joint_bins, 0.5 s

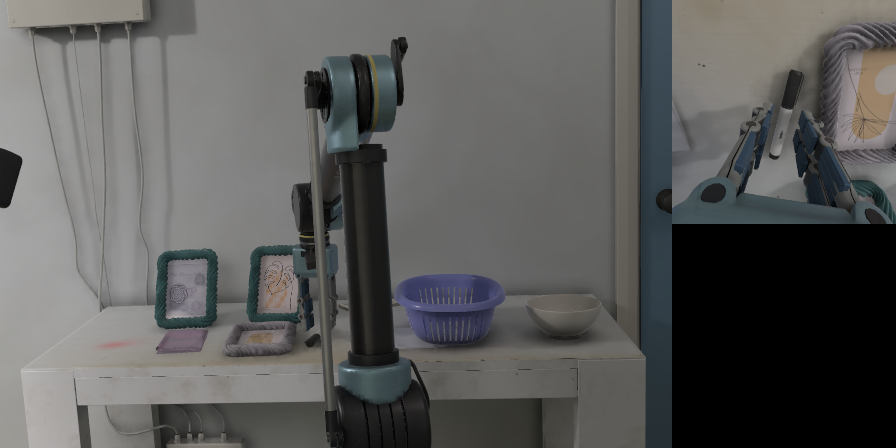R joints -61 7 119 0 90 28, 527 479 42, 0 0 -100, -55 84 0, 35. Camera -573 -937 518, 63 76 -15, 77 -64 -5

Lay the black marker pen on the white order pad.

128 132 135 128 128 128 75
